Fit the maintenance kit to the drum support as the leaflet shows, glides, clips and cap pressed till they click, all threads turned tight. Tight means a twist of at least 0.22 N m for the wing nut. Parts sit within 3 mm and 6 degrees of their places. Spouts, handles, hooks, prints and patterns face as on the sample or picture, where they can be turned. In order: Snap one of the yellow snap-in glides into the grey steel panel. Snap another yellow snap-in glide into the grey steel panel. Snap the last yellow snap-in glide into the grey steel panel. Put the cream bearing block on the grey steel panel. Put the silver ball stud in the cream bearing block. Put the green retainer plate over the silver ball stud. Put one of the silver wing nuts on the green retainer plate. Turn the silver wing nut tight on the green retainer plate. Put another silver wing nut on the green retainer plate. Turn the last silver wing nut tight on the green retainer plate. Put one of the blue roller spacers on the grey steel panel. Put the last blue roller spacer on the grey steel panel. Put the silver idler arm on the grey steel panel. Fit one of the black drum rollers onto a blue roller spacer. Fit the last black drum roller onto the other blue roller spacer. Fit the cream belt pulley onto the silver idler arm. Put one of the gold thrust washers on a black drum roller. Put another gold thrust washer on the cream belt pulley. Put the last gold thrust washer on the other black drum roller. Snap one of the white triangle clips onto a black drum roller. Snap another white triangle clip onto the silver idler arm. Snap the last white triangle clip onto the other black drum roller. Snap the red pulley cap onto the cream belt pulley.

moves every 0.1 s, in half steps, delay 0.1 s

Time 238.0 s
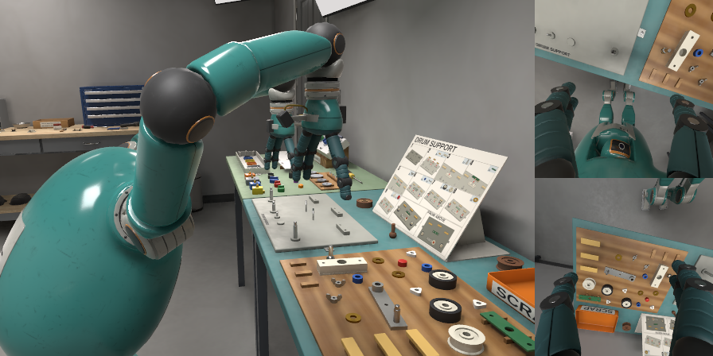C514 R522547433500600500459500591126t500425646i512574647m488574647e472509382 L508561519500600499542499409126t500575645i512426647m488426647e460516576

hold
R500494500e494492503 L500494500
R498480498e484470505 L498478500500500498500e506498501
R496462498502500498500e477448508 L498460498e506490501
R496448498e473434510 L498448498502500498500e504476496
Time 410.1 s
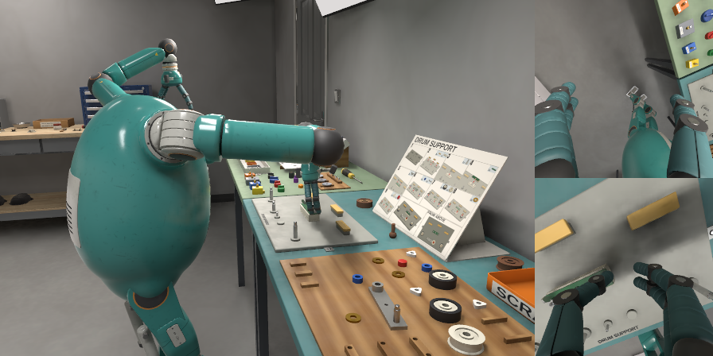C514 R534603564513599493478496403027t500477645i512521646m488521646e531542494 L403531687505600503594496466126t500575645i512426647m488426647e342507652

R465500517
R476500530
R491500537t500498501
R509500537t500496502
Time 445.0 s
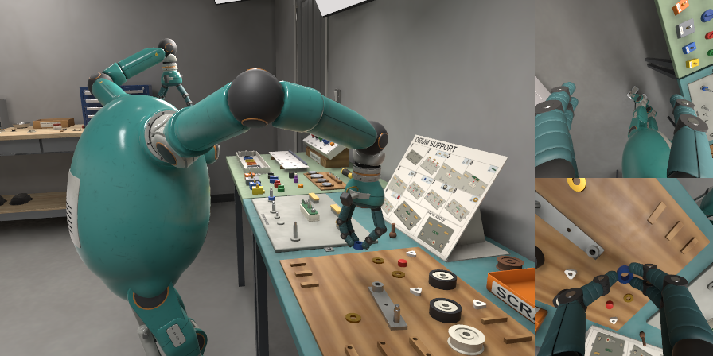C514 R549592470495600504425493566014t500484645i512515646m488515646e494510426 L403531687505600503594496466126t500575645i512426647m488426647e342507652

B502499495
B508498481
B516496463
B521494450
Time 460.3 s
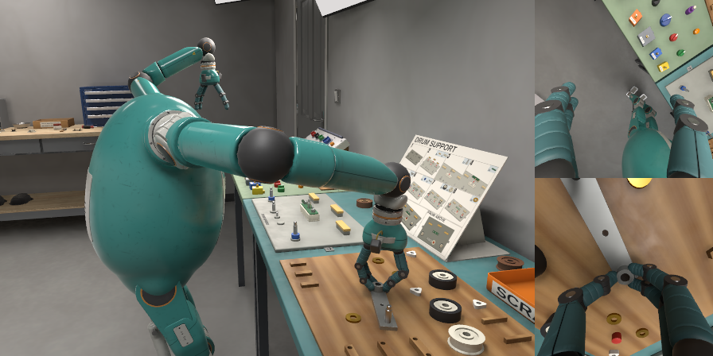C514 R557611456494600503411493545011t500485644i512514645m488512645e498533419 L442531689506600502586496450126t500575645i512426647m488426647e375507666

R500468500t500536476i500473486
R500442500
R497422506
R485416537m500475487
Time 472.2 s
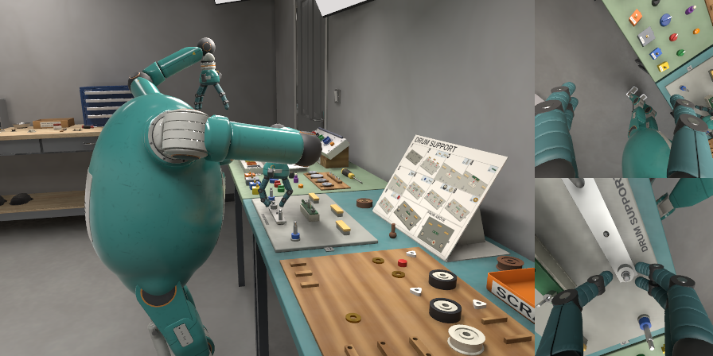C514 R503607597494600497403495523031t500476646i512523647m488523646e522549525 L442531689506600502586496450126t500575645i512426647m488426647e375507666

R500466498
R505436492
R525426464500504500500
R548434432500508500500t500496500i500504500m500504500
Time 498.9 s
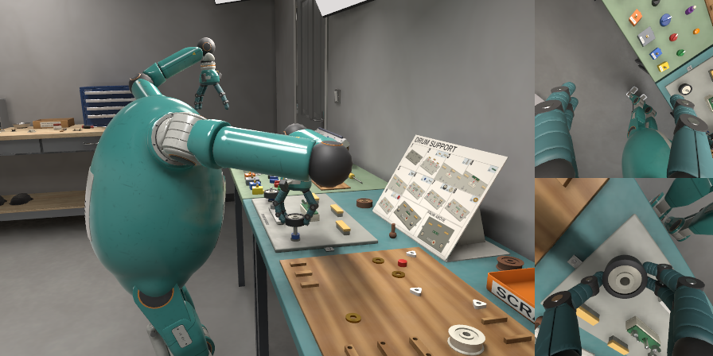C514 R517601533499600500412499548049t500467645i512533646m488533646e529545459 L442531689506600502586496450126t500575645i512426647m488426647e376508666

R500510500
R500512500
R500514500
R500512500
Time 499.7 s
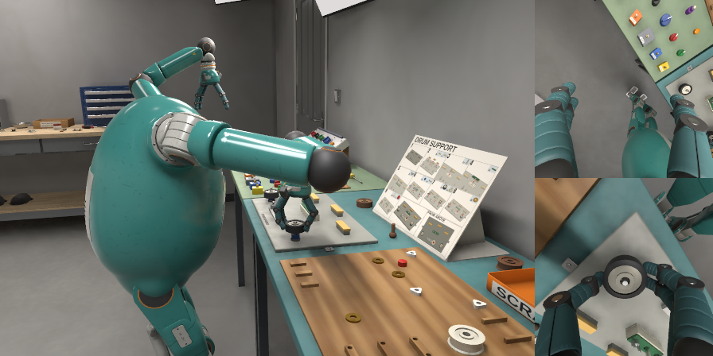C514 R517605533499600500412499548049t500467645i512533646m488533646e529548459 L442531689506600502586496450126t500575645i512426647m488426647e376508666

R500512500
R500512500
R500512500
R500512500
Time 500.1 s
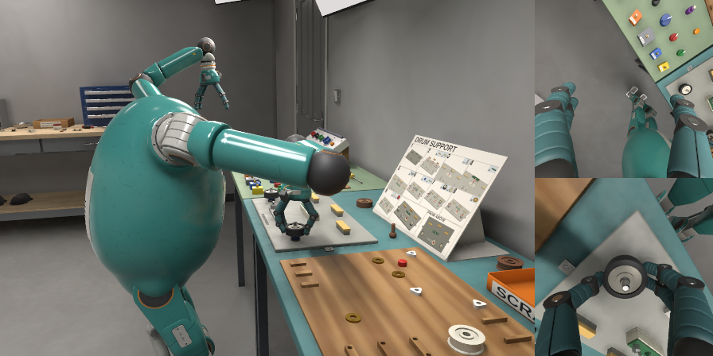C514 R517608533499600500412499548049t500467645i512533646m488533646e529550459 L442531689506600502586496450126t500575645i512426647m488426647e376508666

R500512500
R500500500
hold
hold
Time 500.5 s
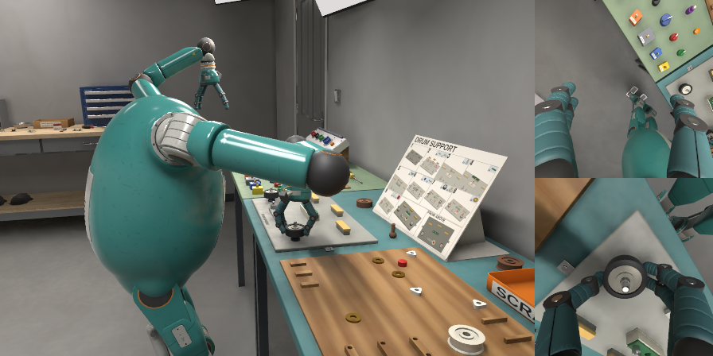C514 R517608533499600500412499548049t500467645i512533646m488533646e528550459 L442531689505600502586496450126t500575645i512426647m488426647e376508666

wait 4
Rt500522494i500482496m500483496
Rt500508498i500493499m500493499
Rt500499500i500501500m500501500
Rt500498500i500502500m500502500
Rt500497500i500503500m500503500
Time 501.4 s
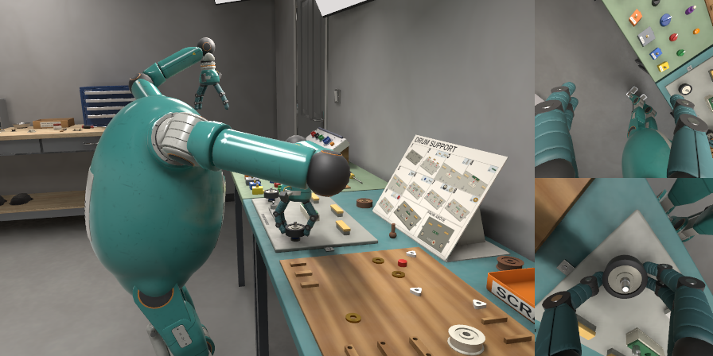C514 R517608533499600500412499548052t500465645i512534646m488534646e528550459 L442531689506600502586496450126t500575645i512426647m488426647e376508666

Rt500497500i500504500m500504500
Rt500493500i500506500m500506500
Ri500505500
Ri500503500
Rt500498500
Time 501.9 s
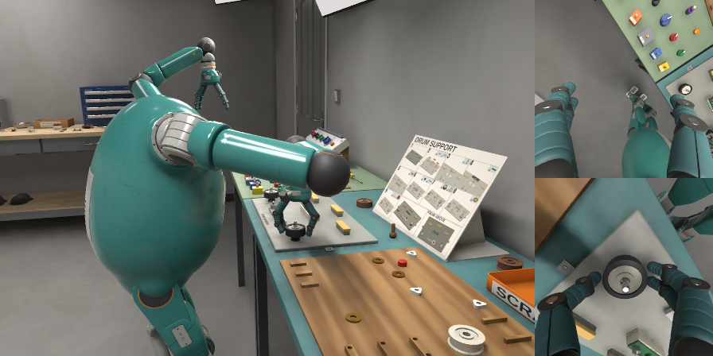C514 R517608533499600500412499548065t500458645i512541646m488540646e528550459 L442531689506600502586496450126t500575645i512426647m488426647e376508666

Rt500500501
Rt500500501
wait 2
R500496498
R500472498
R503442494
R517430468
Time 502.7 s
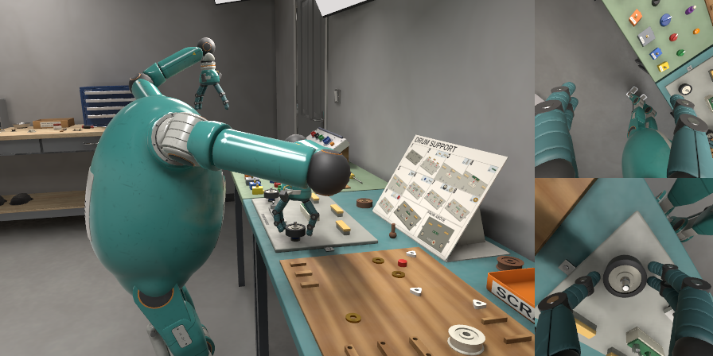C514 R517606532499600500412499548066t500458646i512541646m488541646e529549458 L442531689506600502586496450126t500575645i512426647m488426647e376508666

R535434437
R549458412
R557484397
R561500390
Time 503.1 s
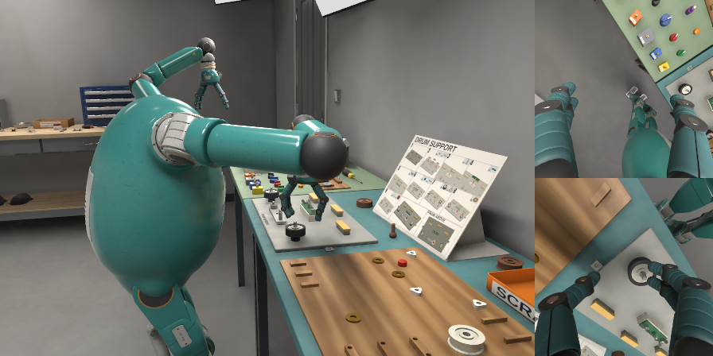C514 R524593521499600500412499548066t500458646i512541646m488541646e524538446 L442531690506600502586496450126t500575645i512426647m488426647e376508666

R561502390
R561500390
R563500390
R563500390
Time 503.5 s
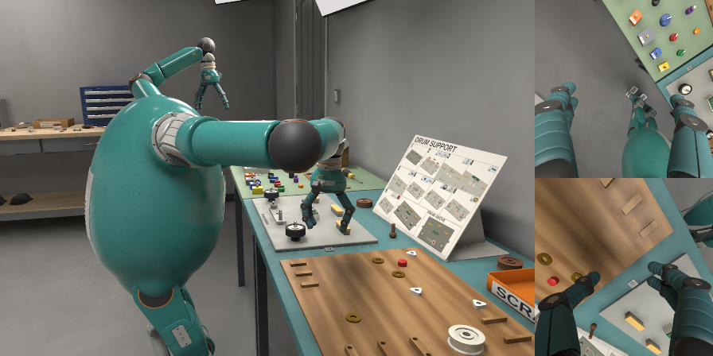C514 R537593497499600500412499548066t500458646i512541646m488541646e509530428 L442531689506600502586496450126t500575645i512426647m488426647e376508666

R563500390
R561500390
R561502392
R561502390500500498500
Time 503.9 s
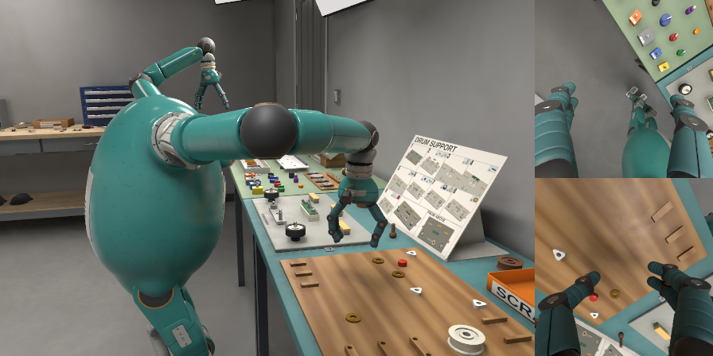C514 R550593473498600501412498548066t500458646i512541646m488541646e498523421 L442531689506600502586496450126t500575645i512426647m488426647e376508666

R561500390
R561500390
R561500390e510508505 Le500500500
R561500390
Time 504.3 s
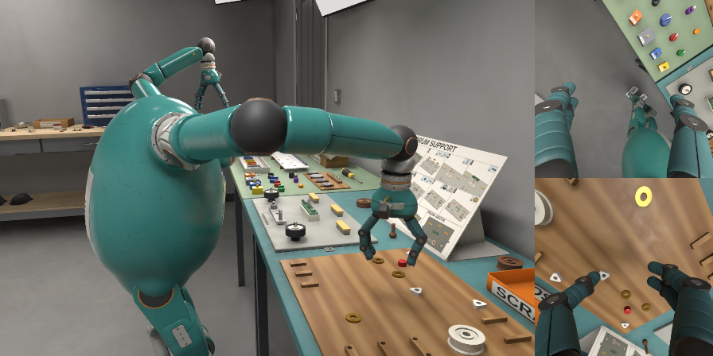C514 R563593449499600501412498548066t500458646i512541646m488541646e496522419 L442531689506600502586496450126t500575645i512426647m488426647e376508666

R563500390
R559504395
R558504403
R551518415
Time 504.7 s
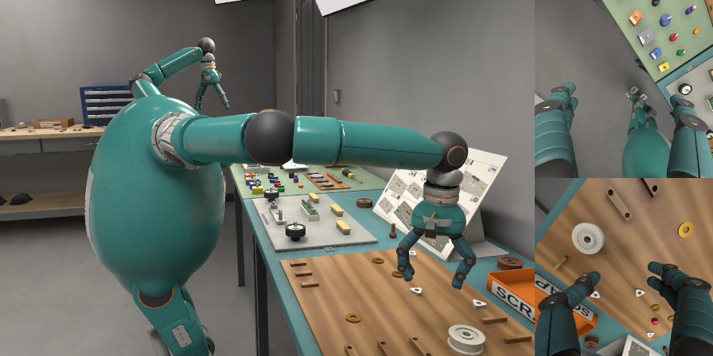C514 R575593426498600502412498548066t500458646i512541646m488541646e502527422 L442531689506600502586496450126t500575645i512426647m488426647e376508666

R539540434
R525550460
R511546483
R504530498
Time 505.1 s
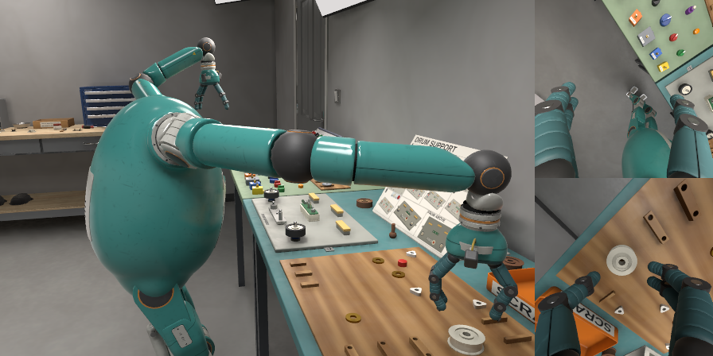C514 R583600411498600502412498548066t500458646i512541646m488541646e512536431 L442531689506600502586496450126t500575645i512426647m488426647e376508666

hold
hold
hold
hold
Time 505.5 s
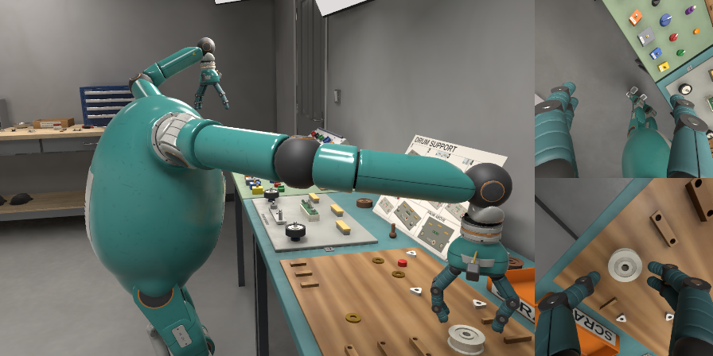C514 R584603411499600501412498548066t500458646i512541646m488541646e513538432 L442531689506600502586496450126t500575645i512426647m488426647e376508666

R500520500498500500500
R498536498498500502500
R498540498
R500532498
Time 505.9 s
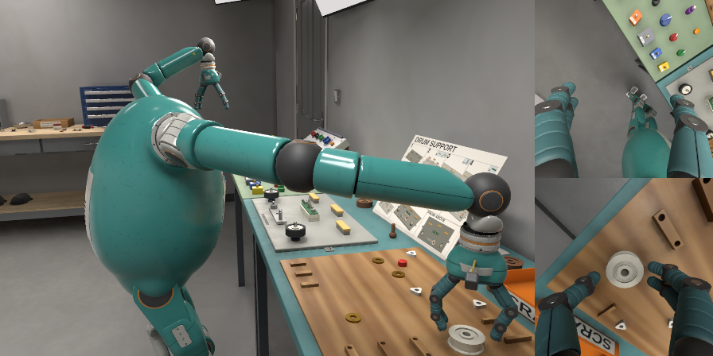C514 R583608410498600500412498548066t500458646i512541646m488541646e514540432 L442531689506600502586496450126t500575645i512426647m488426647e376508666

R500526500
R500518500
hold
hold
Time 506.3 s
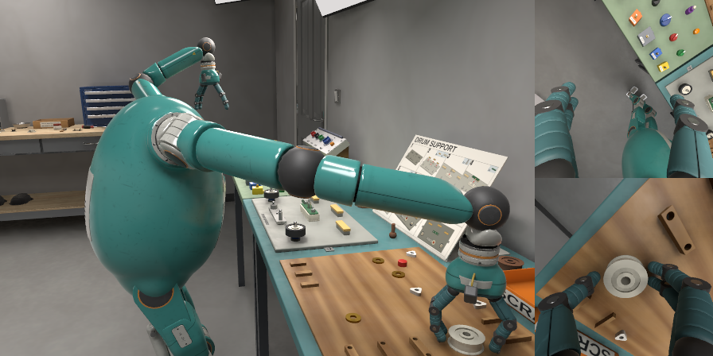C514 R583613410498600500412498548066t500458646i512541646m488541646e514543434 L442531689506600502586496450126t500575645i512426647m488426647e376508666

R500500500t500504500i500496500m500496500
Rt500512500i500488500m500488500
hold
Rt500506499i500495500m500495500
Rt500515496i500490498m500489498
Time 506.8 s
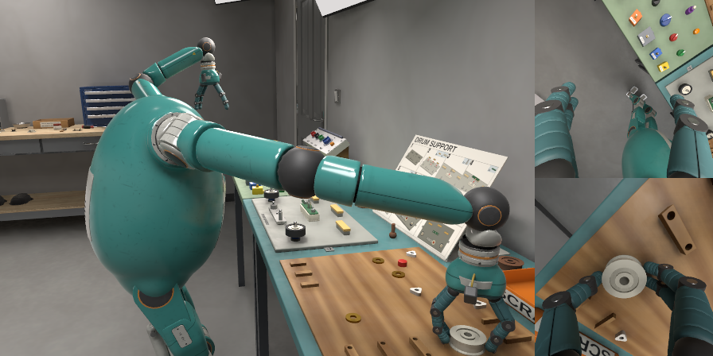C514 R583613410498600500412498548052t500465646i512533647m488534646e514543434 L442531689506600502586496450126t500575645i512426647m488426647e376508666

Rt500525492i500483496m500482496
Rt500527491i500481495m500479495
Rt500528491i500478494m500477494
hold
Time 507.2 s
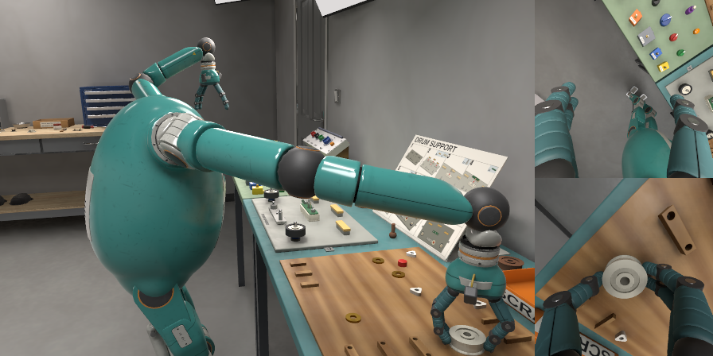C514 R583613410498600500412498548049t500467645i512532646m488534646e514543434 L442531689506600502586496450126t500575645i512426647m488426647e376508666

hold
R500486500
R500468500
R500444500
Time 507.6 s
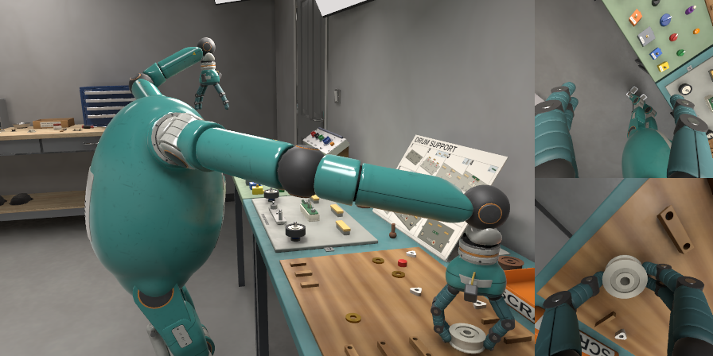C514 R583611410498600500412498548049t500467645i512532646m488533646e514543433 L442531689505600502586496450126t500575645i512426647m488426647e376508666

R496428504
R486424529
R473428555
R459450580
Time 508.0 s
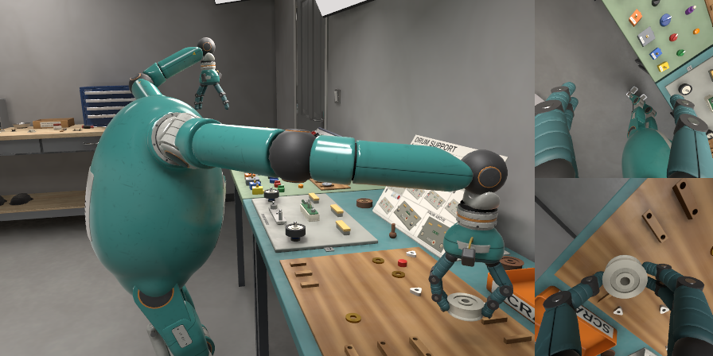C514 R582597415498600500412498548049t500467645i512532646m488533646e511535429 L442531689506600502586496450126t500575645i512426647m488426647e376508666

R450480597
R443498611
R442500615
R442500619
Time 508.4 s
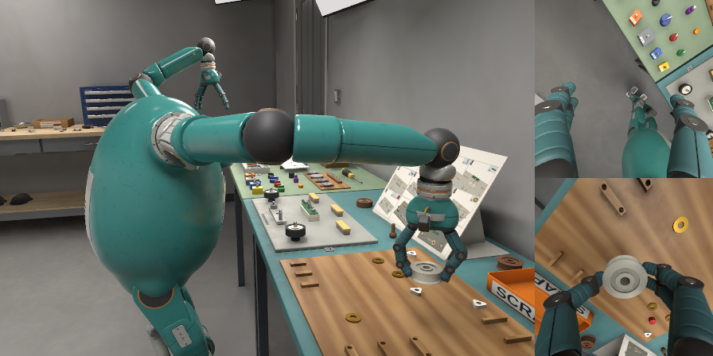C514 R571592436498600499412499548049t500467645i512532646m488533646e500525421 L442531689505600502586496450126t500575645i512426647m488426647e376508666

R442502617
R442502617504500502500
R442500617
R442500617e519504512
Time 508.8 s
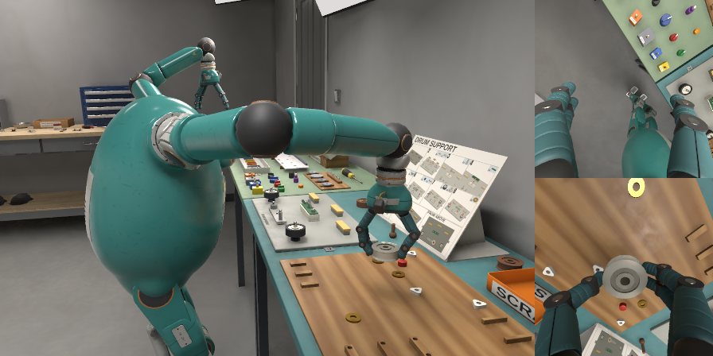C514 R559592461498600500412499548049t500467645i512532646m488533646e498522420 L442531689505600502586496450126t500575645i512426647m488426647e376508666

R442500615
R442498617
R442500615
R444500617
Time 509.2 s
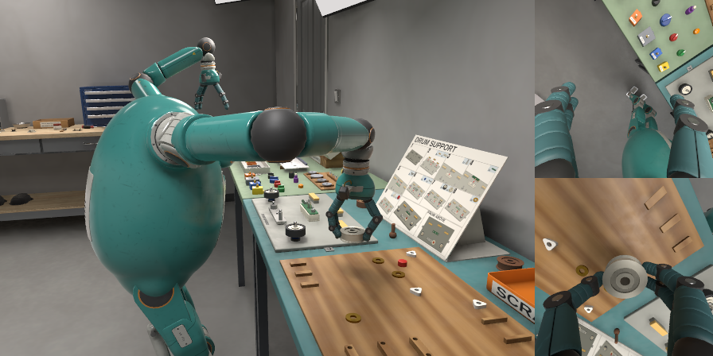C514 R546592486498600500412499548049t500467645i512532646m488533646e503525424 L442531689505600502586496450126t500575645i512426647m488426647e376508666

R444500615
R442500615
R442500613
R444500613
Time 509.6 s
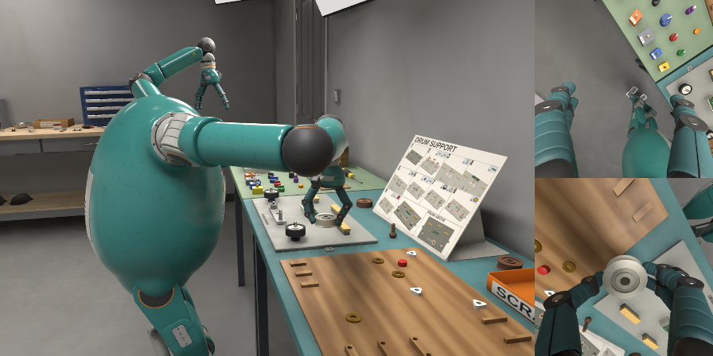C514 R534592511499600500412499548048t500467645i512532646m488533646e517534436 L442531689505600502586497450126t500575645i512426647m488426647e376508666

R444500613
R442500615e554522616
R442500615502500500500t500526492
R444500615
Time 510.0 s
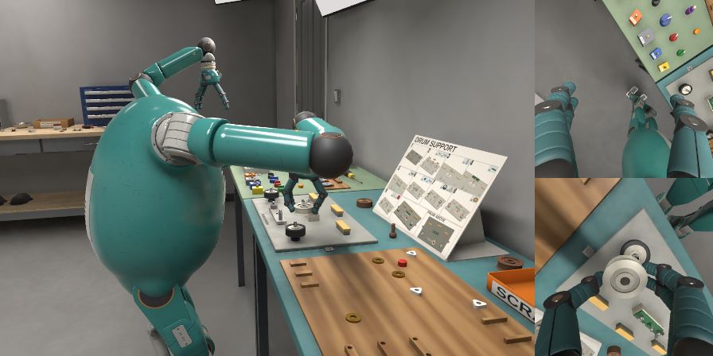C514 R522592536499600500412499548048t500467645i512532646m488533646e530541458 L442531689505600502586497450126t500575645i512426647m488426647e376508666

R444498613
R447506605
R456516590
R469524561
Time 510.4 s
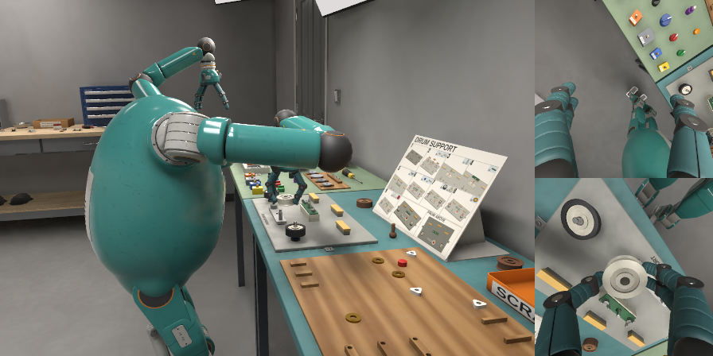C514 R510593560499600501412499548049t500467645i512532646m488533646e535544486 L442531689506600502586496450126t500575645i512426647m488426647e376508666

R484528527
R495524506
R500512500
hold
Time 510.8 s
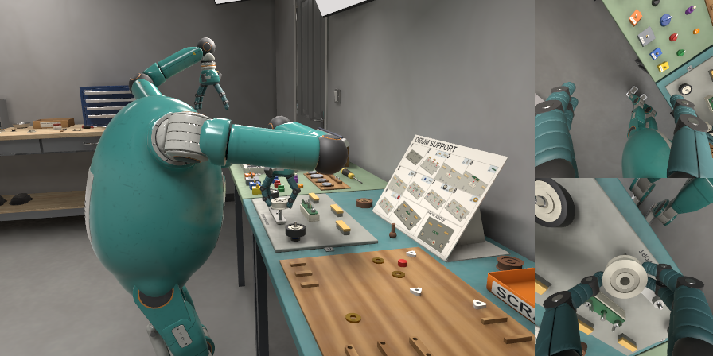C514 R507598566499600501412499548049t500467645i512532646m488533646e534548495 L442531689506600502586496450126t500575645i512426647m488426647e376508666

hold
hold
hold
R500500500
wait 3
R500502502
R500504504
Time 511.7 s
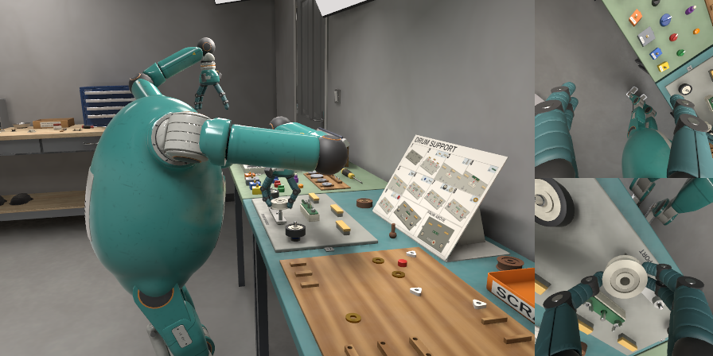C514 R507598566499600501412498548049t500467645i512532646m488533646e534548495 L442531689506600502586496450126t500575645i512426647m488426647e376508666

R500506504
R500508504
R500510504
R500510502
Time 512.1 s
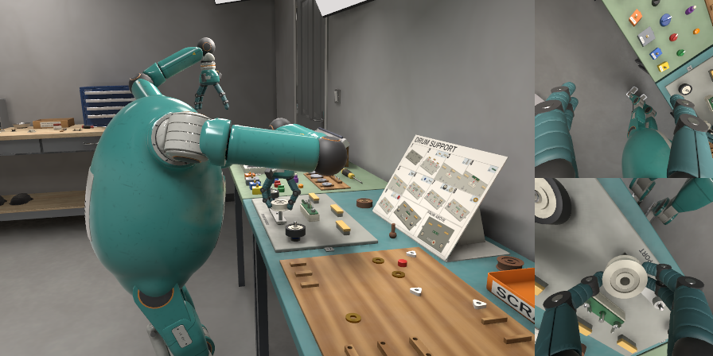C514 R507600567499600501412498548049t500467645i512532646m488533646e534549496 L442531689506600502586496450126t500575645i512426647m488426647e376508666

R500510500
R500510500
R498510500
R498510500
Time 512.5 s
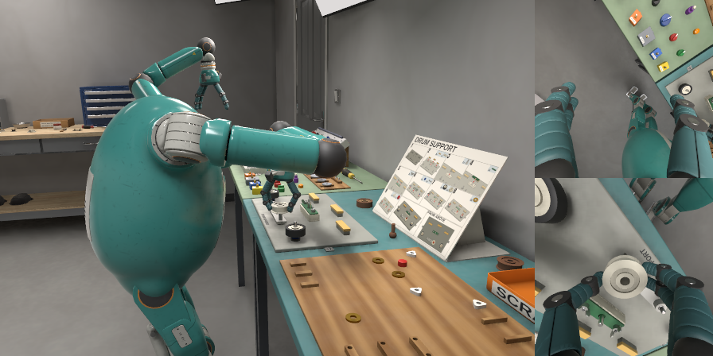C514 R508602567499600501412498548049t500467645i512532646m488533646e533550496 L442531689506600502586496450126t500575645i512426647m488426647e376508666

R500512500
R500512500
R500510500
R500510500
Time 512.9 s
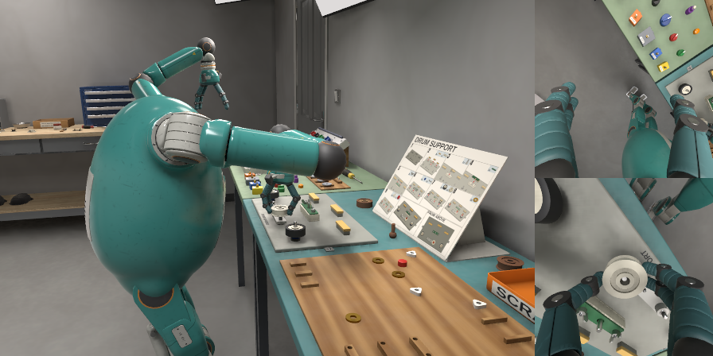C514 R507604567499600501412498548049t500467645i512532646m488533646e533551496 L442531689506600502586496450126t500575645i512426647m488426647e376508666

R500510500
R500510500
R500510500
R500512500
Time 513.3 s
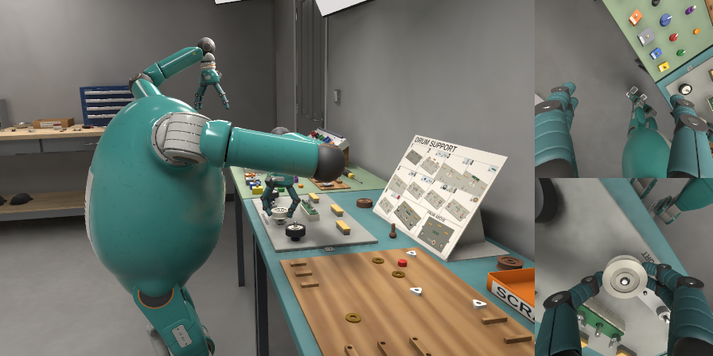C514 R507607567499600501412498548049t500467645i512532646m488533646e533552496 L442531689506600502586496450126t500575645i512426647m488426647e376508666

R502512500
R502510500
R500510500
R500510500
